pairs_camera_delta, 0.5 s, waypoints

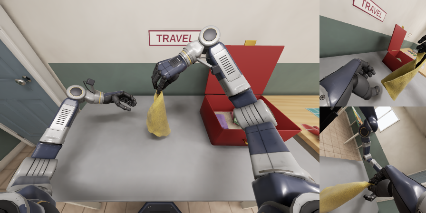R -1 -69 434, -42 57 70, -74 22 -63, 0, tips 16 44 124, 23 54 127, 2 47 124, -13 47 122, -28 49 109. L -148 -4 556, 79 60 10, -38 62 -69, 35, tips 15 -22 124, 21 -72 125, 4 -73 125, -12 -73 122, -27 -75 109. Base. Head 0 42. Camera 1407, 0 -74 -67

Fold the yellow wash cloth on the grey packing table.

R: position x=+0 y=-2 z=-3 rotation rx=-0.1 ry=-7.8 rz=-7.5 thumb thumb_x=+4 thumb_y=+34 thumb_z=-19 index index_x=-4 index_y=-24 index_z=-11 middle middle_x=+2 middle_y=-7 middle_z=-4 ring ring_x=+0 ring_y=+0 ring_z=+0 little little_x=+0 little_y=+0 little_z=+0 | L: position x=+3 y=-4 z=+13 rotation rx=-0.6 ry=+3.8 rz=+1.7 thumb thumb_x=+0 thumb_y=+0 thumb_z=+0 index index_x=+0 index_y=+0 index_z=+0 middle middle_x=+0 middle_y=+1 middle_z=-1 ring ring_x=+0 ring_y=+0 ring_z=+0 little little_x=+0 little_y=+0 little_z=+0 | base forward=+0 left=+0 turn_left=+0.0
